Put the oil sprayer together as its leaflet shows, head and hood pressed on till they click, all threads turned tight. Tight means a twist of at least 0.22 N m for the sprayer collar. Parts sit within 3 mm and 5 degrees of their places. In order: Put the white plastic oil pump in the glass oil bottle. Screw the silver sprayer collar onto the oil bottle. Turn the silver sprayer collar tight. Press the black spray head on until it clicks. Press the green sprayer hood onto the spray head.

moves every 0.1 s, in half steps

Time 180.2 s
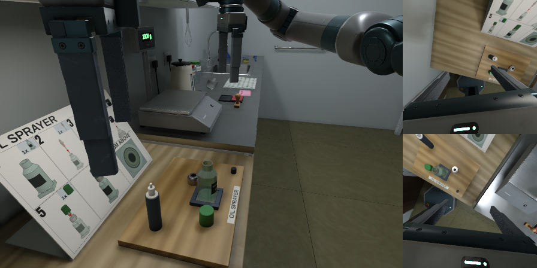C527 R523538435500600500485500599128e583501486 L475533319500600500485500599128e521486250

R502498498500500500460 L504498498
R495502484500500500460 L496484490e504482504
R480512463500500500460e476460491 L483460477e510458506
R463522436500500500460e453440482 L470434461e514446507
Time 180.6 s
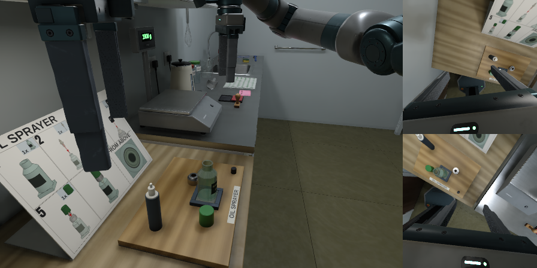C527 R521539431500600500485500599069e581499486 L473529317500600500485500599128e522483250

R448532413500500500460e427432470 L460418450e519436511
R439538397500500502487e408434460 L459412446e519434519
R433542389e396436449 L457410446e519440527
R431544387 L462420454e514456533
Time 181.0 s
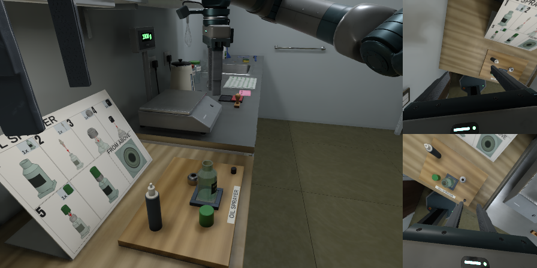C527 R510546415500600501485499599041e567487479 L465515308501600500485500599128e525472251

R431544389e387456433 L472436465
R431544389e385468426 L483458475
R431544387 L493476486
R431544387
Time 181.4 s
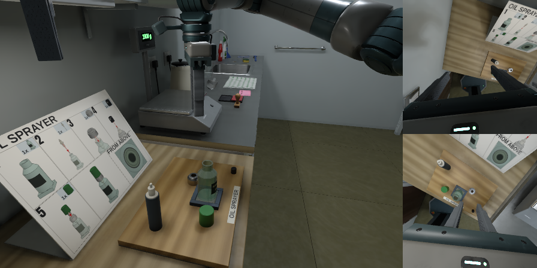C527 R498554396500600501485499599041e548479467 L462508304501600500485500599128e527467255

R431544387
R431546387e399488401
R431546389498500502500e403496397
R431548389e407504393
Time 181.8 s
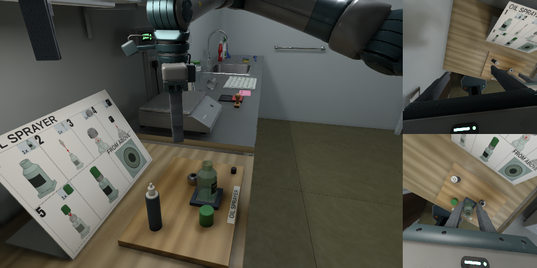C527 R488561379500600501485499599041e530476450 L462508304500600500485500599128e527467255

R431548391e411514390
R437550397e421520394
R446550411
R463546436
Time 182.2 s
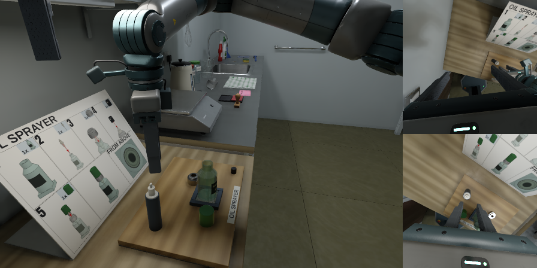C527 R477570362501600501485499599041e517479432 L462508304500600500485500599128e527467255

R480540465 L506498498
R493528488
R500514498
hold
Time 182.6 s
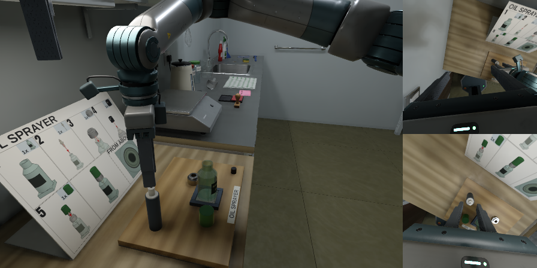C527 R474576358500600500485500599041e514482428 L462508304500600500485500599128e527467255

hold
hold
hold
hold
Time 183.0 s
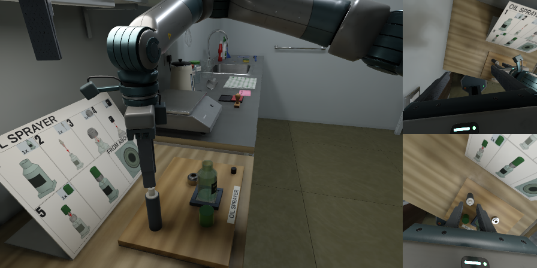C527 R474576357500600500485500599041e514482428 L462508304500600500485500599128e527467255

R504496498 L506498496
hold
R504494496
R504496496
hold
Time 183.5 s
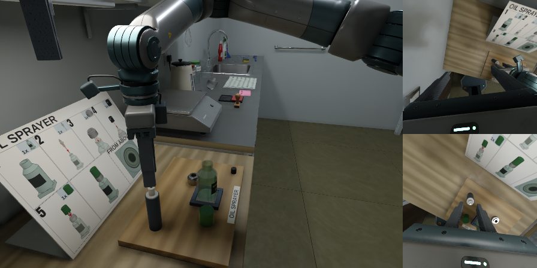C527 R474576357500600500485500599041e514482428 L462508304500600500485500599128e527467254

hold
R502514500
R500532500
R500548500
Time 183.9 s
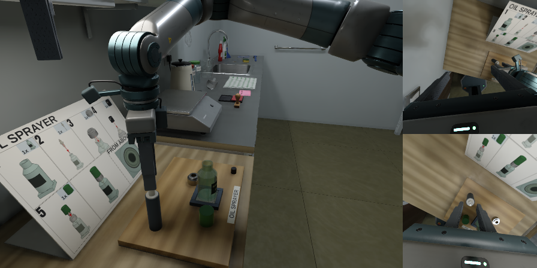C527 R474579357500600500485500599041e513483428 L462508304500600500485500599128e527467255

R500552500500500500500 L504498496
R502542500e490522492
R502526498
R502510498
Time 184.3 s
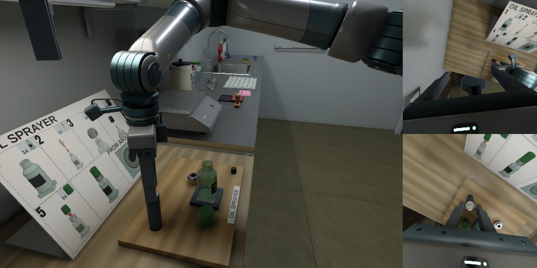C527 R474586358500600500485500599041e512487427 L462508304500600500485500599128e527467254

R504502498500500500500
hold
R504498498500500500460
R502498498
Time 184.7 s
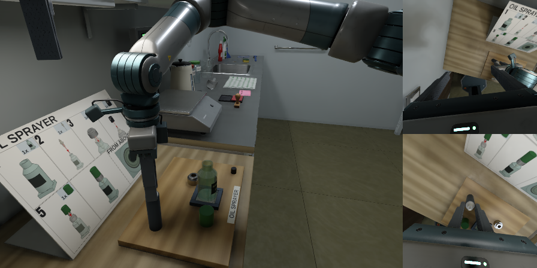C527 R474586358500600500485500599017e512487427 L462508304500600500485500599128e527467254

hold
hold
R502494498
R502472498 L504498498
R502444498
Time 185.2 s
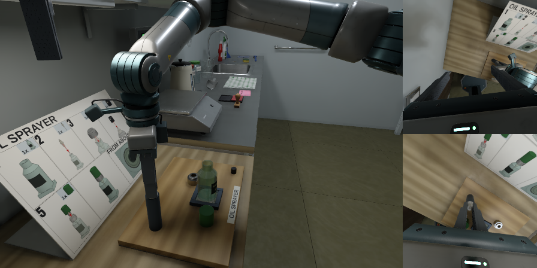C527 R474586358500600500485500599015e512487427 L462508304500600500485500599128e527467254

R502412498
R504390500e518448505
R512382505e522442507
R525386513
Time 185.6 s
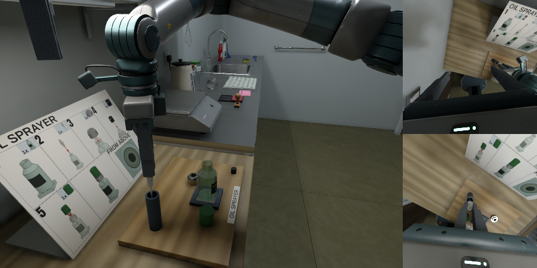C527 R474569358500600500485500599015e515479429 L462508304500600500485500599128e527467254

R551406532
R574430552
R591452566e560482579
R599462573e566488581
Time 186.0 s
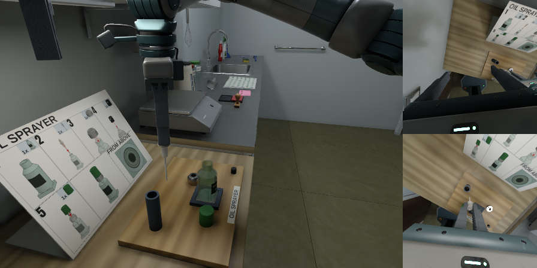C527 R484556365499600500485500599015e524472439 L462508304500600500485500599128e527467254

R601470575e570496583
R601476573e570506581
R589488562e563514573
R576498552e549518554
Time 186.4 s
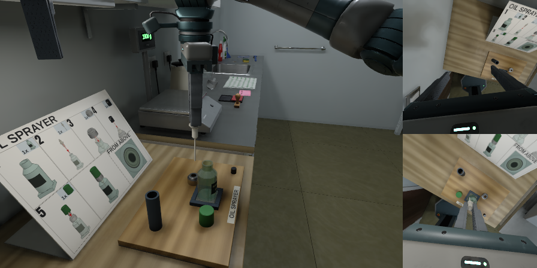C527 R499552377499600499485500599015e537472455 L462508304500600500485500599128e527467254

R549510532
R525518515
hold
hold
